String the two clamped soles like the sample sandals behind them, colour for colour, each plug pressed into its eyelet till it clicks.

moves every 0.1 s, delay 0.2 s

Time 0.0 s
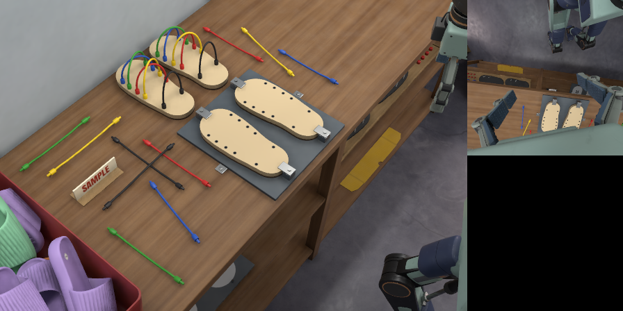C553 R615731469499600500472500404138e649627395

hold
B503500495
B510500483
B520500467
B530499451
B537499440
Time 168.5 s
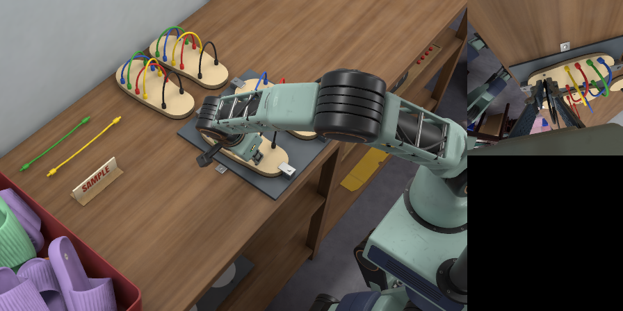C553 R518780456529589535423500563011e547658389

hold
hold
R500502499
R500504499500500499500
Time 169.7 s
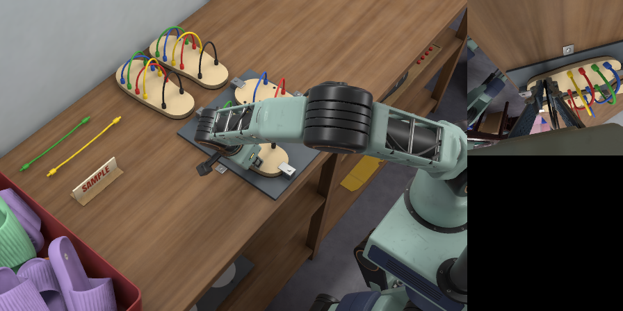C553 R518786457530588536423500563011e543663387

R501508499
R501509499
R502508499
R502510498
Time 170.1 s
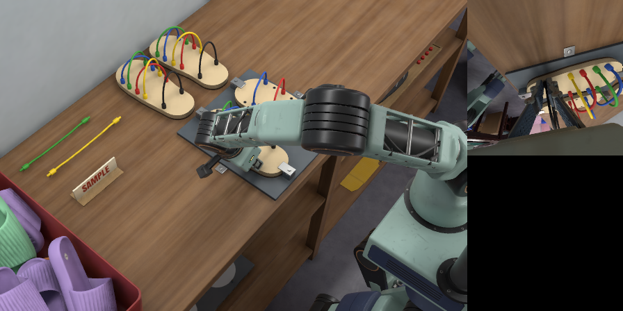C553 R518787457530588536423500563011e542664387

R502512498
R499500500500500500500
R500500500499500500500
hold
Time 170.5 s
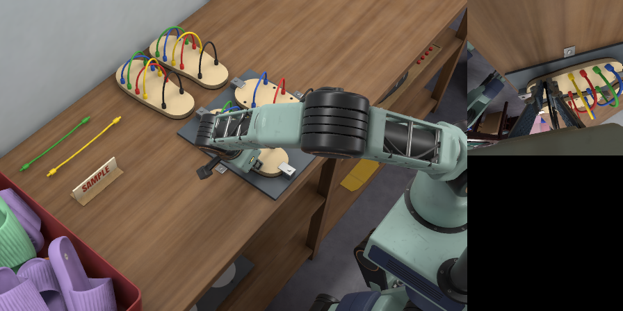C553 R518787457530588537423500563011e542665386

hold
hold
hold
R500500499499500500510
R501500499499501500505
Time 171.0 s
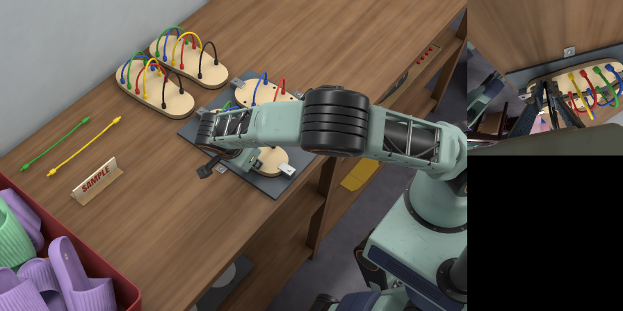C553 R518787457530588537423500563011e542665386

hold
hold
hold
hold
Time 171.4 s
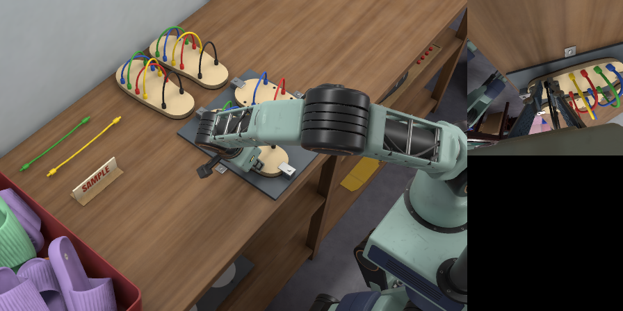C553 R518787456530588536423501564016e542664387

R494489494
R489475487
R490459487
R495451493
R498453498
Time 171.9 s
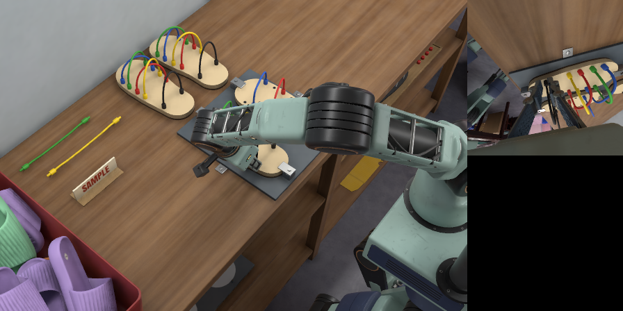C553 R516782454530588536423501564016e545662386

R500459500
R501471500
R500481500
R500491500
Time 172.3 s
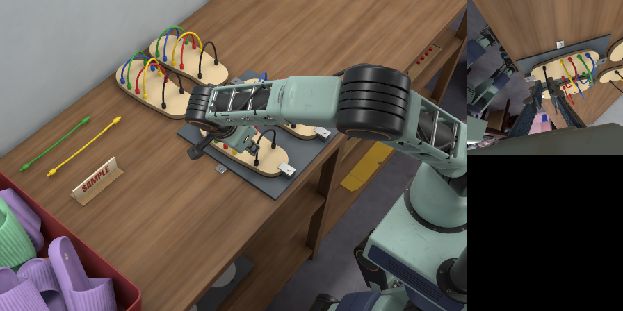C553 R514762452530589536423500564016e555652386

hold
hold
hold
B501502500
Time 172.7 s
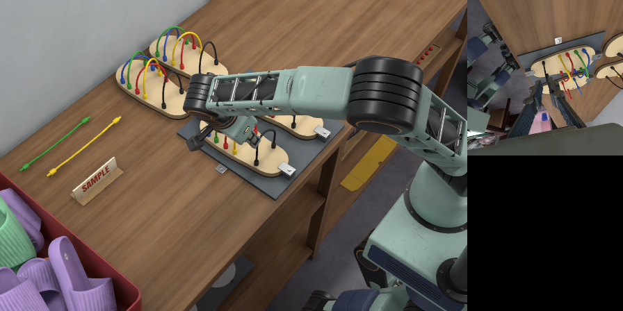C553 R514757452530588536423501564016e557650386

B502507500
B504515499
B507523499
B509528499
B510531499
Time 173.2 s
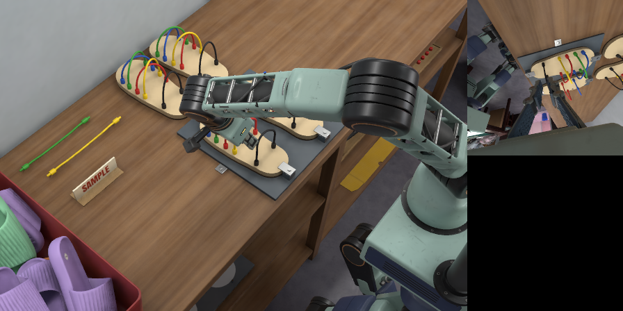C553 R512757450530588536423501564016e554650384

B510532499
B509530499
B507526499
B506519499
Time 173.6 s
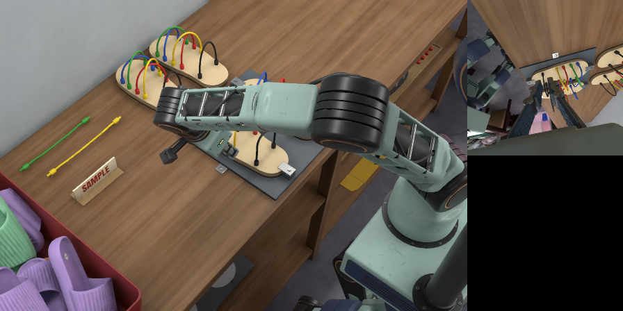C553 R501757443530588536423501564016e543650377

B504511499
hold
hold
R488502506 B500500500
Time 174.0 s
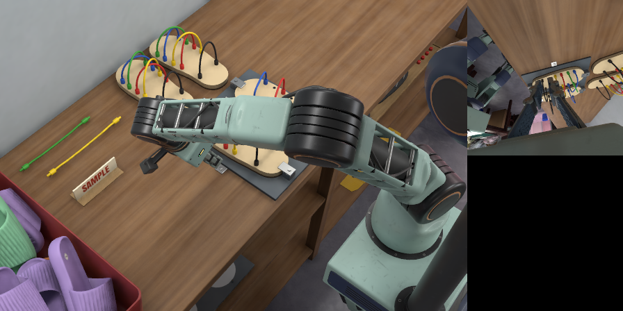C553 R493757438531588536423501564016e535650372

R473505513500500501504
R459509520497501505500
R453512523494503510500
R452513527490505518500
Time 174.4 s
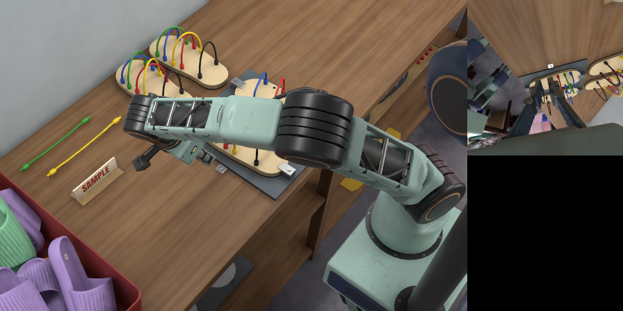C553 R487758441530588536423500564016e531653374

R452514527486506524500
R452513528483508528500
R451514528481509529500
R450514527480508529500
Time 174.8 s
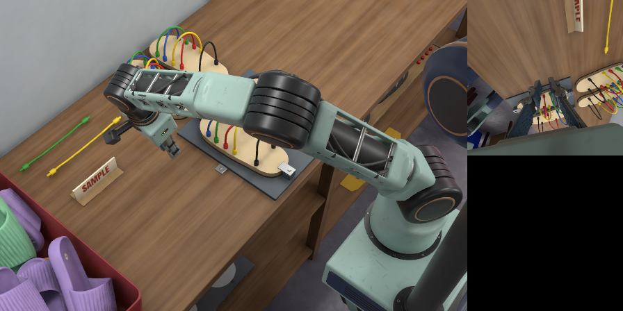C553 R467764451511597521429493570020e523657389

R450514528480508529500
R451516528479509528500
R451516527478508526500
R451516527480507523500
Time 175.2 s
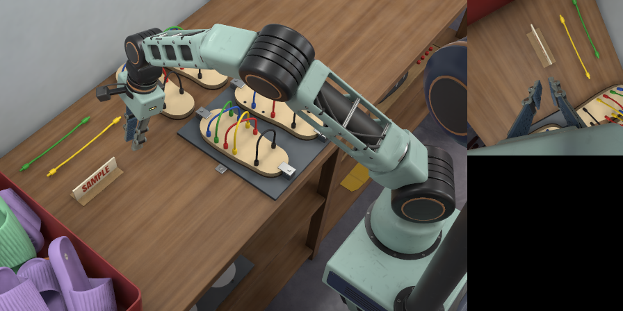C553 R446769463472596493443489581020e522661415

R452516525483505519500e495554549
R459518520488503513500
R467520515494502508500
R479519509497502505500
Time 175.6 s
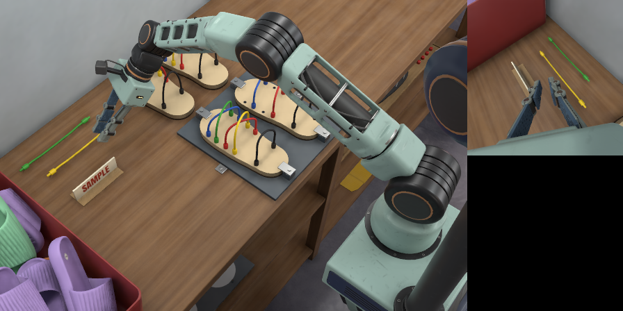C553 R425776475443577472454498589020e521680441

R490516504
hold
R499502499
hold
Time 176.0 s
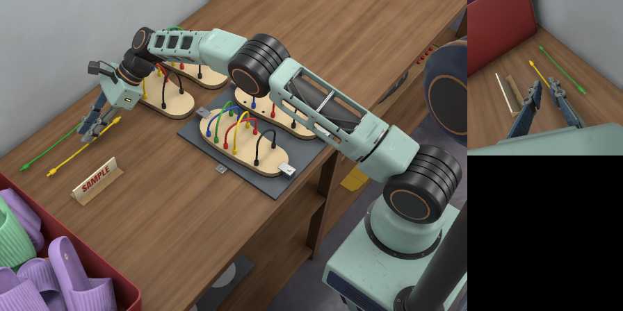C553 R416784479437571468456501590020e518697447

R500501500
R499503500
R497511499501500500500
R495520498
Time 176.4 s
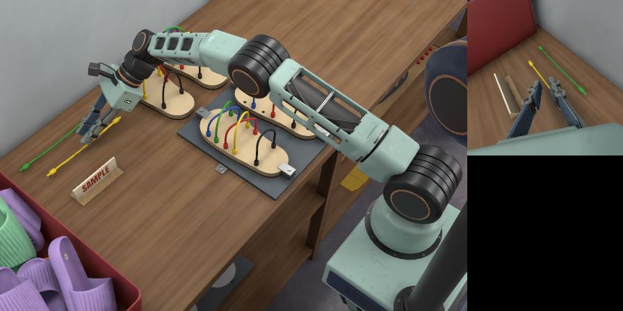C553 R415784479437571469456500590020e518697447

R492520497501499500500
R491515496
R494507497
R498502499
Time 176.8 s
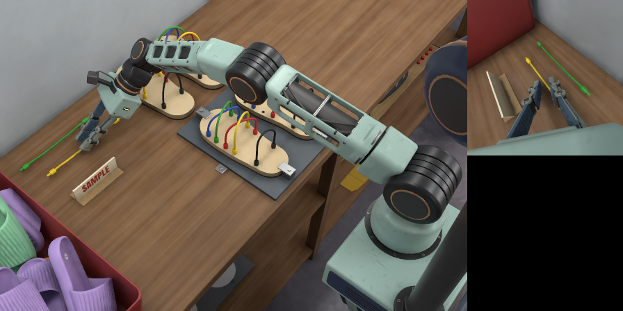C553 R413791479437571469456500590020e517703448

hold
R500501500500500500480
hold
hold
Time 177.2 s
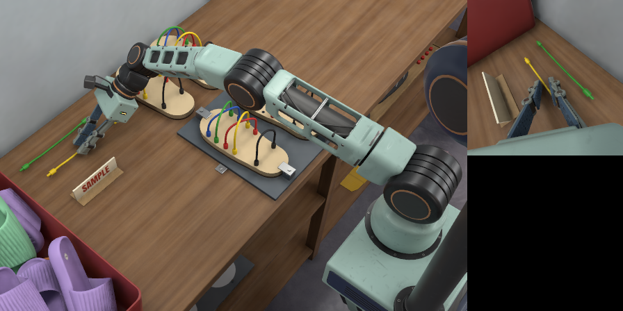C553 R412792478437571469455499589020e516705447

hold
hold
hold
hold
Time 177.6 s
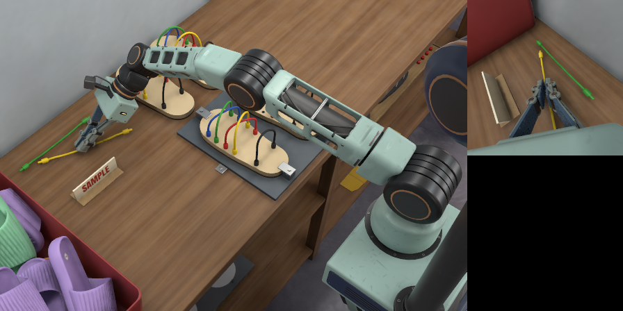C553 R412793478437571469455499589004e516705447

hold
R500486500
R501471499
R503455497
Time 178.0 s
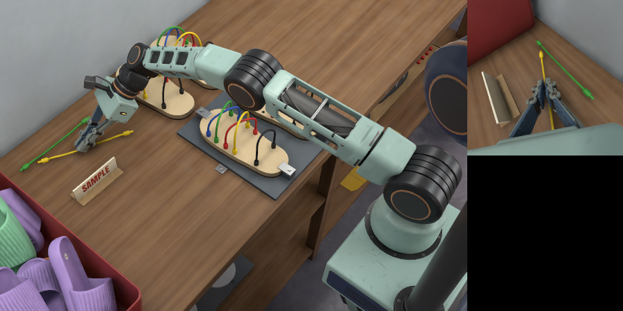C553 R412792478437571469455499589004e516705447

R506447495500501499500
R512443491
R519444484499501500500e514444480
R528454476499502500500
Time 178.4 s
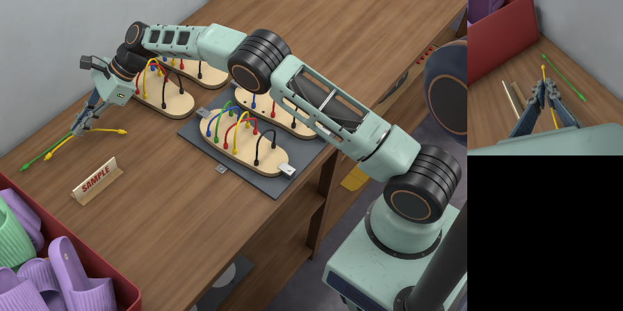C553 R414772476437571470456499590004e518691444

R536465469500502499500
R543481464499502499500
R546495461499503499500
R546508460499503499500
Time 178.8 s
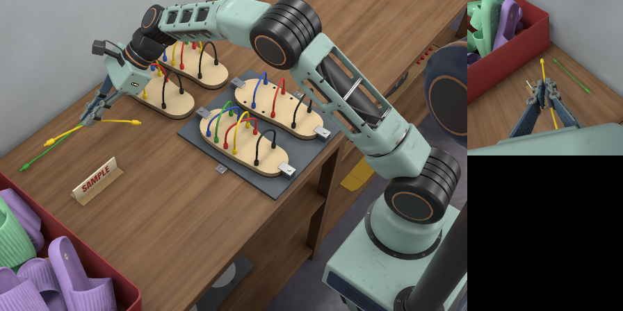C553 R427754465435571472459499591004e527665434

R546515459499503499500
R545519460499503500500
R543522462499502500500
R537530468499502499500e506494495
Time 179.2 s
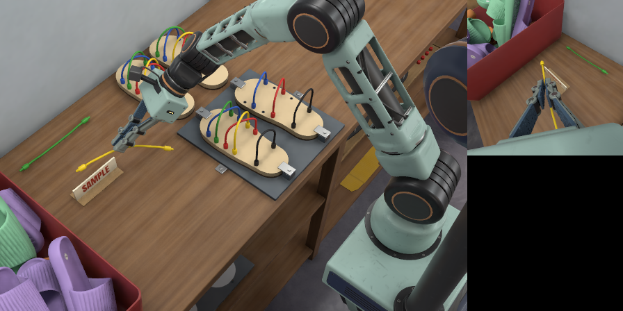C553 R447758448434571476465500594004e541648426

R528538476499503499500
R516546486
R506550495500501499500
R500545500500501500500
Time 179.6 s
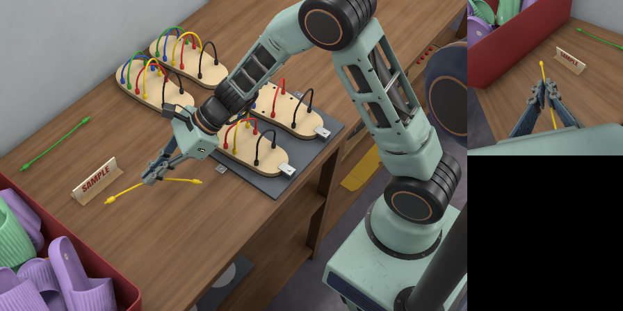C553 R461772435433571478469500595004e544645425

R500536500
R501525500
R500517500
R500508500
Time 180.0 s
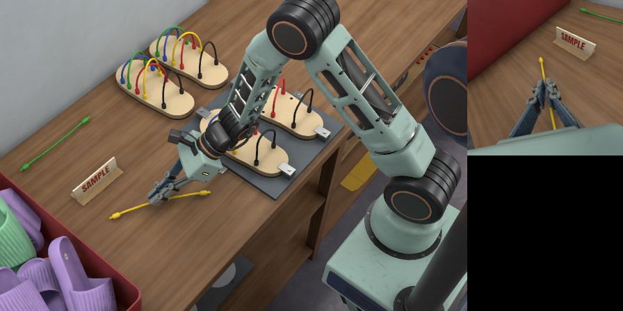C553 R462790435433571478470501595004e533656431

hold
hold
R500500500
R500500500500500499515
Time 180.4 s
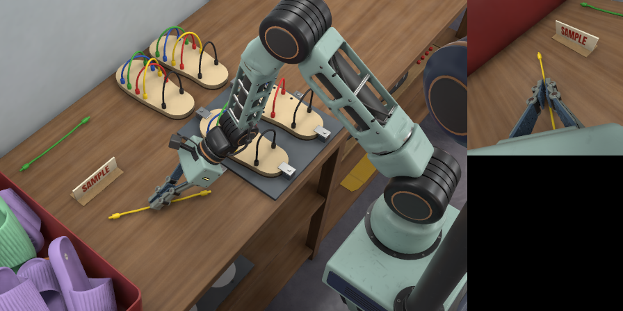C553 R462793435433571479470500595004e531660433

hold
hold
hold
hold
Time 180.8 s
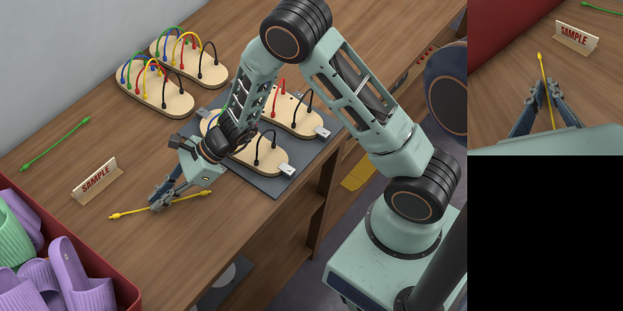C553 R462793435433571479470501595018e531660432

hold
R499488500500500501500
R496476499499500503500
R487474494496499511500
R477481490494499520505
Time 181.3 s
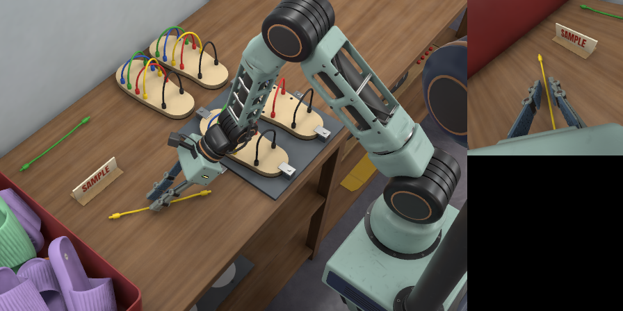C553 R461789435433571479470500595020e532658432

R475496491494499521500
R480508493495499517500
R487513496497499510500
R492512497
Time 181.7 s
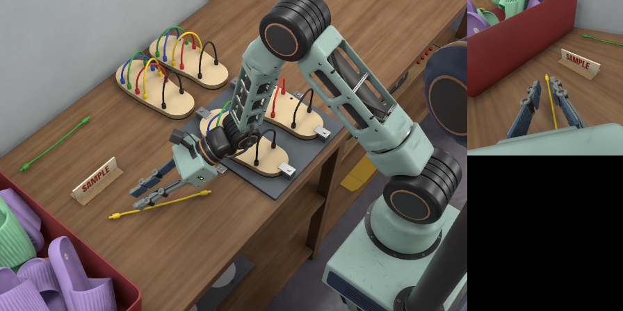C553 R453784432418550473469500595025e531662436

R496507498
hold
hold
hold
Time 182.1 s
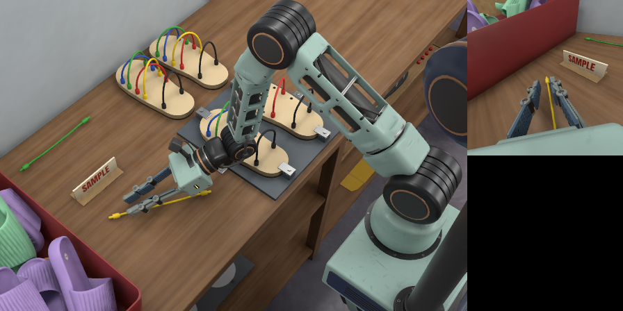C553 R449788431415545472468500595025e526671440

R491506499500501501500e492508497
R482512497
R480513496
R485509496
R492504497
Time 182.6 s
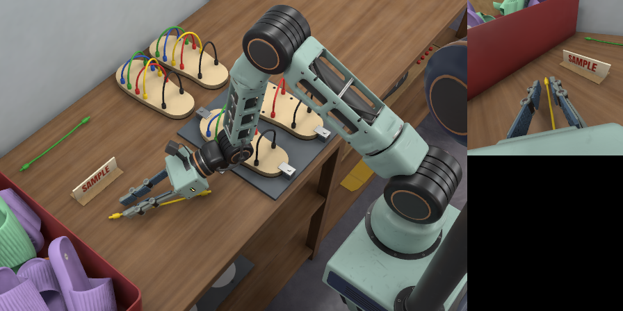C553 R446790430415544472469500595025e523674440

R497501499
hold
hold
hold
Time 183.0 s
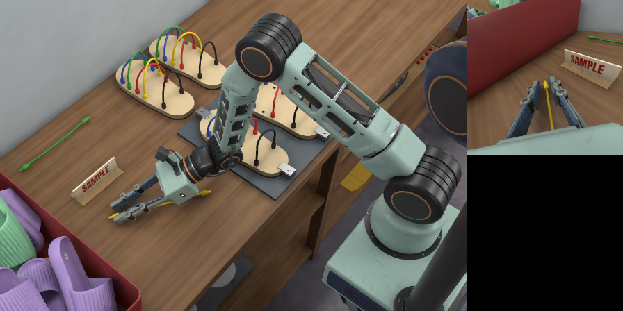C553 R442793429415544472469500595025e521677439

R500501500
R500503500
R500504500
R500504500
R500504500
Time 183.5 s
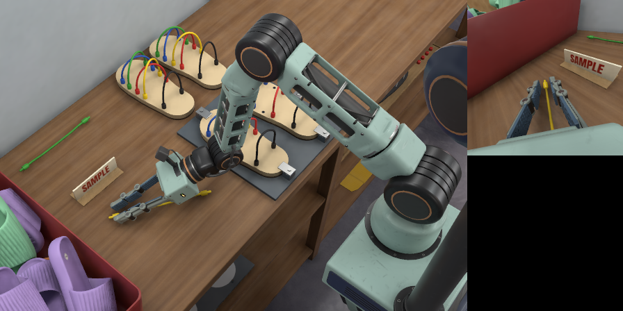C553 R442793429415544473469500595025e521677439

R500500500
hold
R500500500500500500500
hold
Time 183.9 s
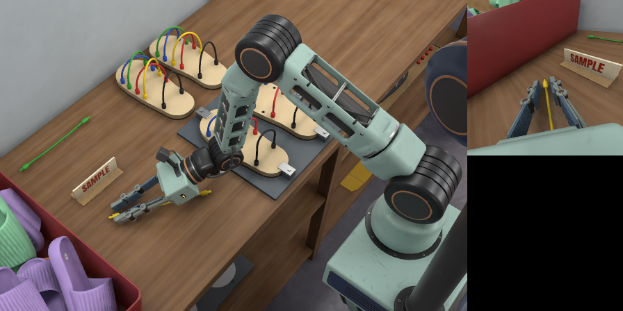C553 R442794429414544472469500595025e521678439

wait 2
R500500499
hold
R500500499499499500500
R500500500499499500476
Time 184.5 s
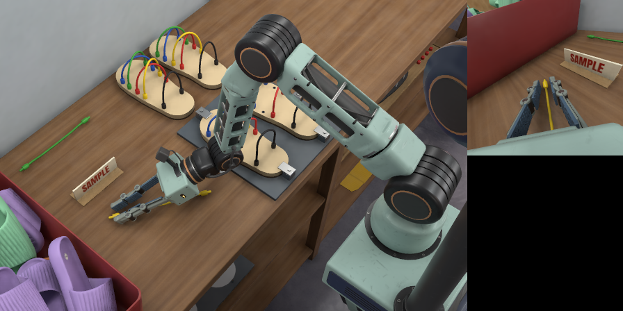C553 R442794429414544472469500595025e521678439

hold
R499500500
hold
hold
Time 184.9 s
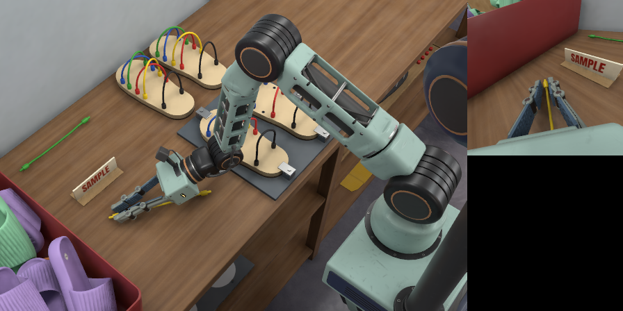C553 R442794429415543471468501595012e521678440

hold
hold
hold
R505488502
R512474504501501499500
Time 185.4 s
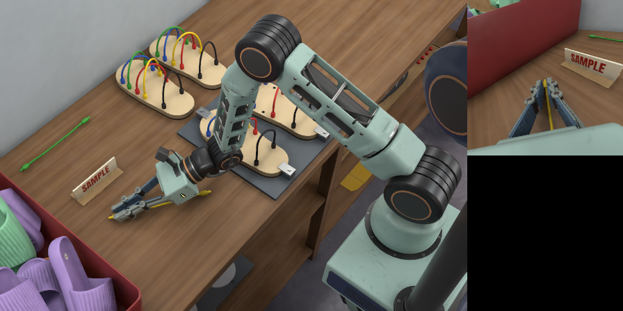C553 R442794429415543471468501595011e521678440

R520463506503501493500
R525460507506500486500
R526462508508500481500
R524469507509500478500
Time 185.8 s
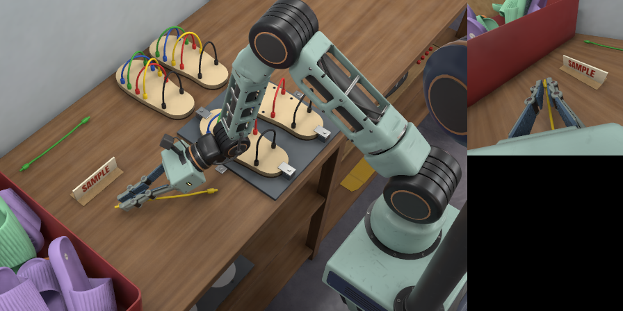C553 R448782431418550474470500595011e527667437

R519475507509499479500
R516479507508499482500
R514483507507499484500
R513484509508499485500
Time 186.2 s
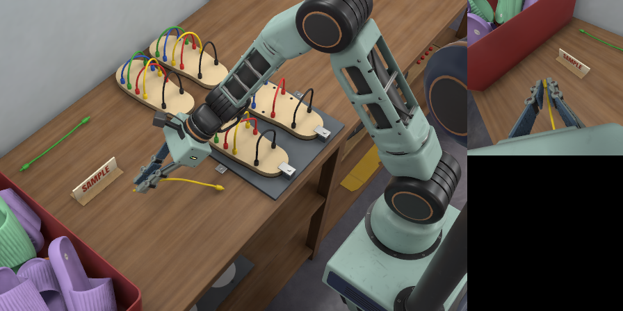C553 R457769433436575481468497595011e543645424

R515484510509498484500
R517483512510497481500
R522481516512495477500
R526479522515494473500
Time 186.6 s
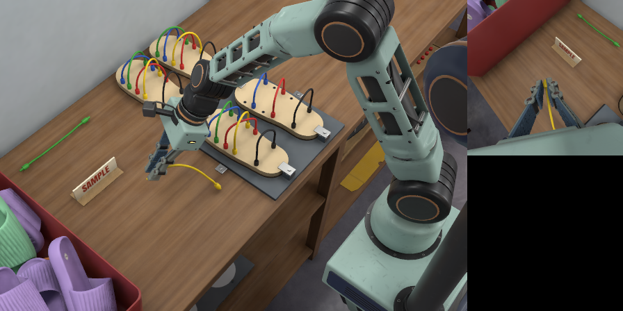C553 R464762436455589488464494593011e548639413

R532478529519493471500
R535479534520491472500
R538480539515490479500
R541482542509489488500
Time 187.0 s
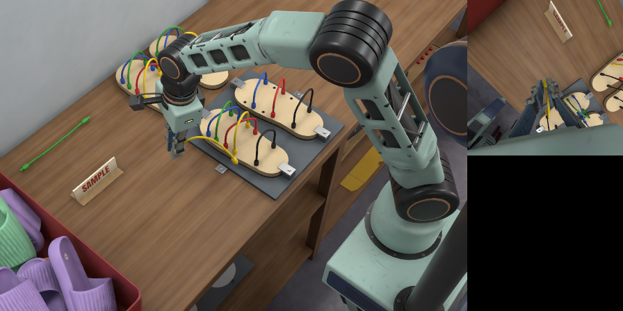C553 R476754446491599507452489587011e545639400

R543485545504488495500
R542488545501487498500
R541490545500487499500
R541492545500488499500
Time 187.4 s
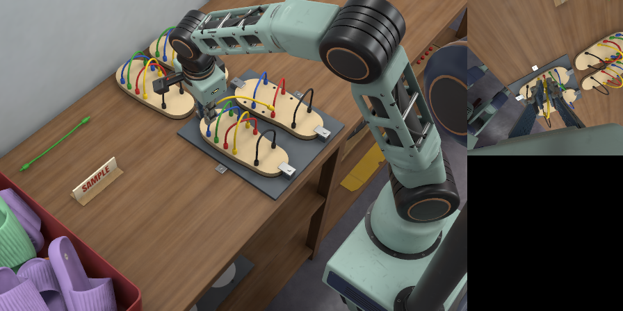C553 R493747464503598519436488576011e549637400

R541495546500489499500
R540500546500490500500
R538509544500492500500
R536520540501495498500
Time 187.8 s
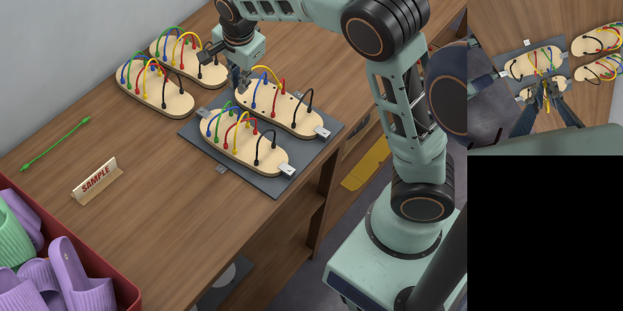C553 R510744484500598519423488563011e557634408

R523538527505498492500
R508551513510500487500
R499553503512501484500
R496547498511501485500
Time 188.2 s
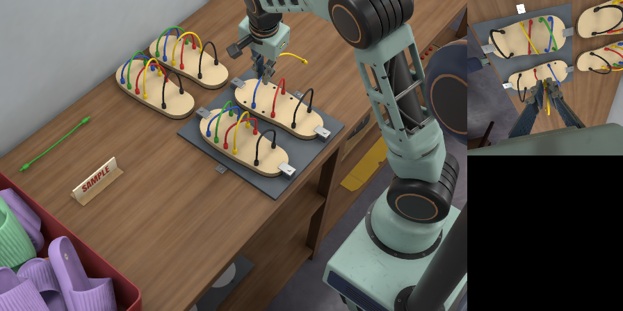C553 R523756499506597522419491558011e554637417

R496541498509501488500
R497533498507500492500
R499524499503500496500
R499516499501500499500
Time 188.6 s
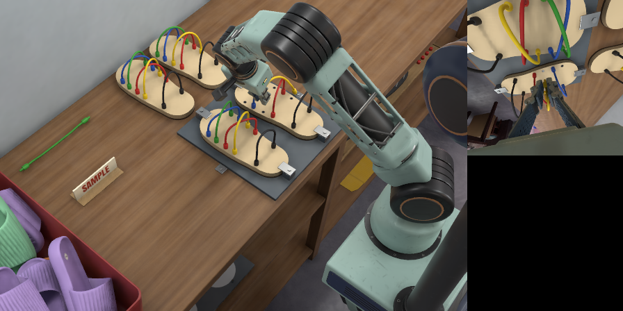C553 R522776498525590535419500559011e531651414

R499508500
R500503500
hold
hold
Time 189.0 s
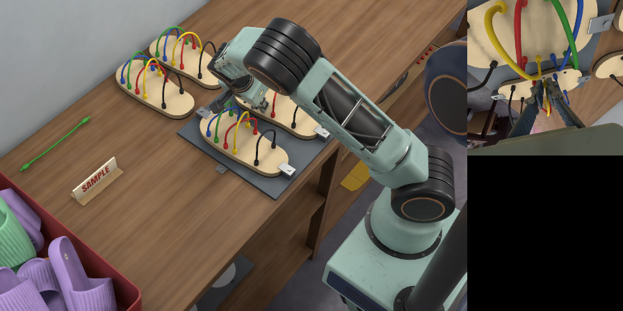C553 R522782498527589537419500559011e524658413

hold
hold
hold
hold
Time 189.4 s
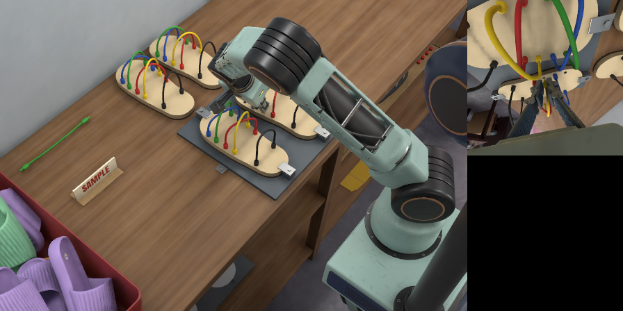C553 R522782498527589537419500559011e524658413

hold
hold
hold
R501502500
R502504500500500499500
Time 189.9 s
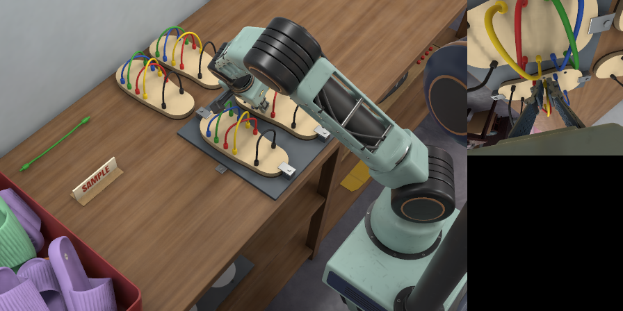C553 R522782498527589537419500559011e524658413

R502505500
R500505501
R500505500
R500505500
